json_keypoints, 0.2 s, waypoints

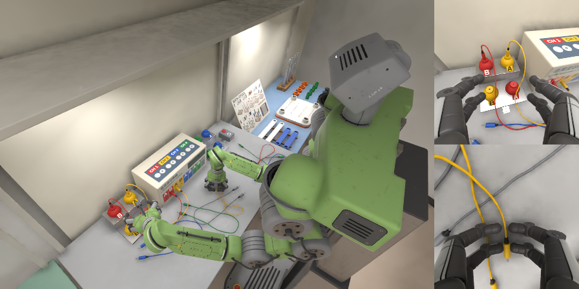R 449 -57 -3, 0 0 -100, 83 56 1, 9, tips 18 -14 130, 18 11 130, -18 12 130, -18 -13 130. L 559 319 162, 79 -23 -58, -26 -97 2, 77, tips 18 47 147, 18 -46 147, -18 -46 147, -18 47 147. Base. Camera 59 535 977, 41 -61 -68, -82 -58 3
{"right": {"points": [448.9, -57.1, 117.1, 437.4, -64.7, -3.0, 461.3, -48.5, -2.8], "thumb": [18.4, -14.3, 130.2], "index": [18.4, 10.5, 130.3], "middle": [-18.4, 12.4, 130.4], "ring": [-18.4, -12.6, 130.2]}, "left": {"points": [464.4, 346.0, 231.4, 546.1, 272.1, 163.5, 571.3, 365.6, 161.2], "thumb": [18.3, 46.5, 146.7], "index": [18.4, -46.3, 146.9], "middle": [-18.4, -46.1, 146.7], "ring": [-18.4, 46.8, 146.6]}, "base": [0.0, 0.0, 0.000]}

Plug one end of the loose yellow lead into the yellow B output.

{"right": {"points": [448.3, -56.6, 116.0, 440.2, -62.6, -4.0, 456.9, -51.5, -4.0], "thumb": [18.4, -7.9, 130.6], "index": [18.4, 3.1, 130.7], "middle": [-18.4, 13.7, 131.2], "ring": [-18.4, -13.8, 131.0]}, "left": {"points": [464.9, 346.2, 231.2, 546.8, 271.7, 164.1, 572.2, 365.5, 161.3], "thumb": [18.3, 47.2, 146.0], "index": [18.4, -46.5, 147.0], "middle": [-18.4, -46.0, 146.7], "ring": [-18.4, 46.8, 146.5]}, "base": [0.0, -0.1, 0.000]}
